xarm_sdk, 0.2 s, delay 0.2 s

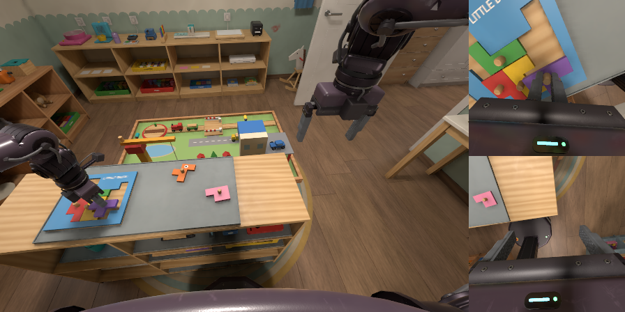R 425 -239 338, 0 0 -100, 0 -100 0, 110. L 415 441 65, -3 -1 -100, -52 -85 2, 13. Base. Camera 122 -12 623, 65 -2 -76, -4 -100 -1
right.set_servo_cartesian([424.8, -239.0, 338.1, -179.9, 0.0, 0.0])
right.set_gripper_position(850)
left.set_servo_cartesian([415.4, 440.8, 65.1, 178.8, 1.3, -31.6])
left.set_gripper_position(103)
base.move(0.0, 0.0, 0.0)

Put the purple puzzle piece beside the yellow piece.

right.set_servo_cartesian([425.0, -238.6, 338.1, -179.9, 0.0, 0.0])
left.set_servo_cartesian([415.8, 440.6, 55.1, 178.7, 1.4, -31.5])
left.set_gripper_position(3)
base.move(0.0, 0.1, 0.0)
